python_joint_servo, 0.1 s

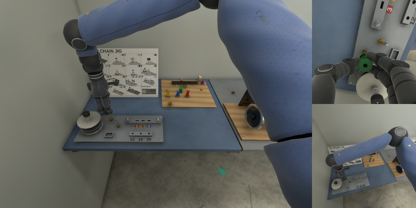R joints 113 1 -108 99 -70 21 3, 662 190 101, -2 -1 -100, -100 -7 2, 9, tips 0 -18 176, 15 13 178, -15 15 178. Torso joints 553. Base. Head -5 43. Camera 139 -9 595, 73 -7 -68, -9 -100 0
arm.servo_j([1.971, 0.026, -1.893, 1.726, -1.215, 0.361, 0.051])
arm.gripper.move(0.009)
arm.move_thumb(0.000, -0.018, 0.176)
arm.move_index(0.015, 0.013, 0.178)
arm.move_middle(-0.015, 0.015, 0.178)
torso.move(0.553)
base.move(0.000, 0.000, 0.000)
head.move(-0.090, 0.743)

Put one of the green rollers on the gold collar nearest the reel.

arm.servo_j([1.960, 0.021, -1.901, 1.723, -1.214, 0.352, 0.050])
arm.gripper.move(0.000)
arm.move_thumb(0.000, -0.012, 0.174)
arm.move_index(0.015, 0.007, 0.175)
arm.move_middle(-0.015, 0.009, 0.176)
head.move(-0.090, 0.746)
